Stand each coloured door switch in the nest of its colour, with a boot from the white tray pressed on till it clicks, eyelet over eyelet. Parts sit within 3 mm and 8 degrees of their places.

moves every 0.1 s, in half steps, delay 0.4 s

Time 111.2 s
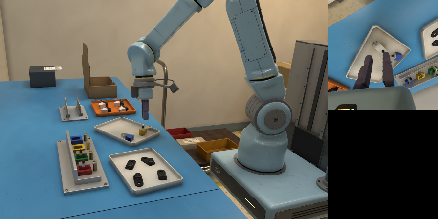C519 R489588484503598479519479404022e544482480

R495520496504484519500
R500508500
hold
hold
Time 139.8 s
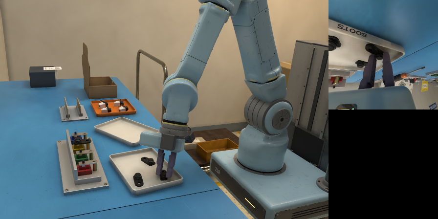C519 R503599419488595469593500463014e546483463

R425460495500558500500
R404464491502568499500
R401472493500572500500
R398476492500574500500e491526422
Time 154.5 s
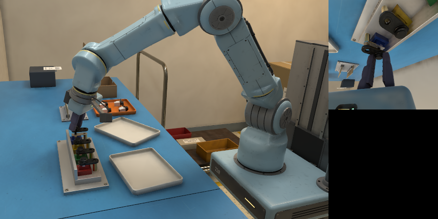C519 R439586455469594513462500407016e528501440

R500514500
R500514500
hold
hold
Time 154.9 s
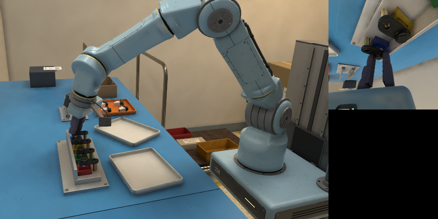C519 R439588455469594513461500408017e527502439

R500508500
R500504500500500500510
R500502500500500500506
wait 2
R500498500
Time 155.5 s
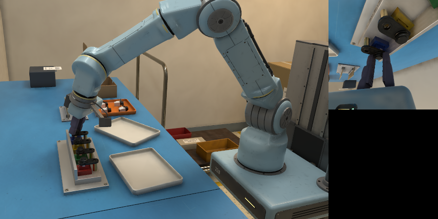C519 R439589455469594513461500408017e527502438

R499482498
R501462497
R510444501
R521432508
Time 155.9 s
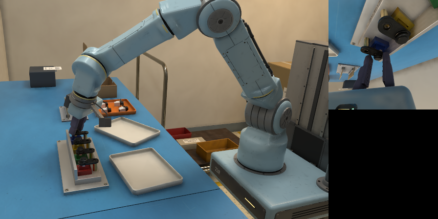C519 R439589455469594514461500408023e527502438

R540426513
R555430519
R550446517
R536462514
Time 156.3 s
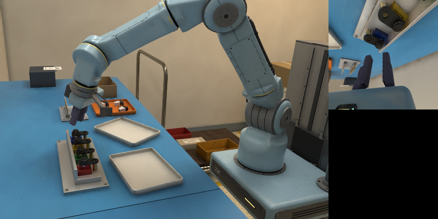C519 R440579455469594513461500408023e530499439

R516482507e517492502
hold
hold
R500500500
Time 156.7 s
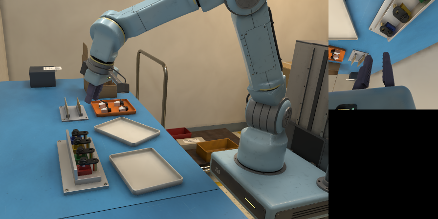C519 R451566459468594513461500408023e542490445

hold
hold
hold
hold
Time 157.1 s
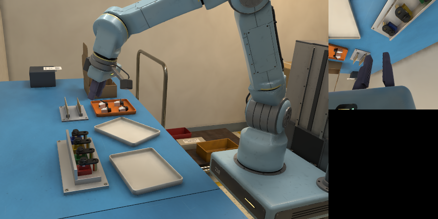C519 R452564459469594513461500408023e545488445

hold
hold
hold
hold
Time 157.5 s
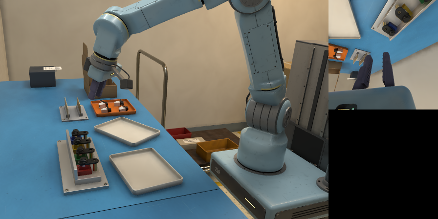C519 R452564459469594513461500408023e545488445

hold
hold
hold
hold
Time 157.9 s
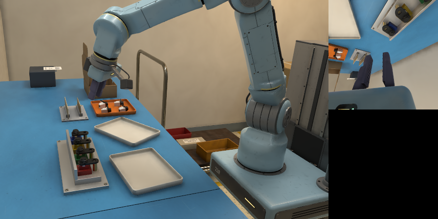C519 R452564459469594513461500408023e545488445

done
